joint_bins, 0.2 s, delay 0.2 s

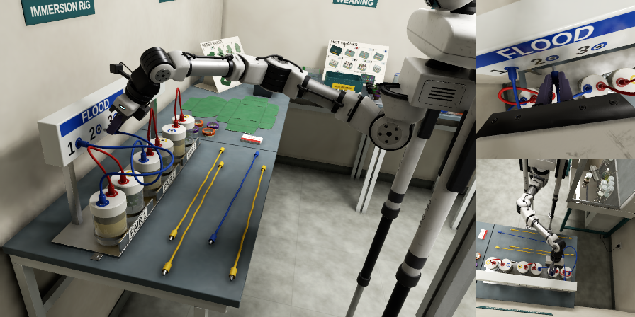R joints 16 103 -89 66 74 -74 -127, 965 198 268, 57 1 -82, 1 -100 0, 14. Torso joints 688. Camera 484 960 668, 16 -86 -48, -97 -22 8

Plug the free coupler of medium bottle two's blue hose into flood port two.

128 128 128 128 128 128 128 0 128
